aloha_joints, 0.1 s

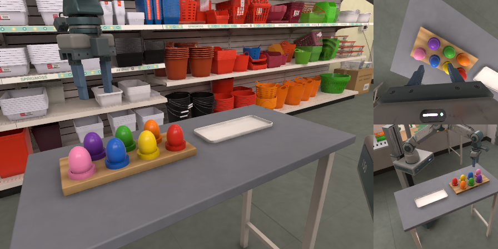R joints -23 54 -40 57 32 77 -10, 717 67 197, 1 0 -100, 0 -100 0, 60. Torso joints 536. Base. Camera 291 424 304, 44 -82 -36, -89 -46 -4
[-0.409, 0.949, -0.694, 1.003, 0.565, 1.349, -0.176, 0.55, 0.536, 0.000, 0.000, 0.000]

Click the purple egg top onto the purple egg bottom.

[-0.443, 0.898, -0.718, 1.076, 0.558, 1.345, -0.193, 0.55, 0.535, 0.000, 0.000, 0.000]
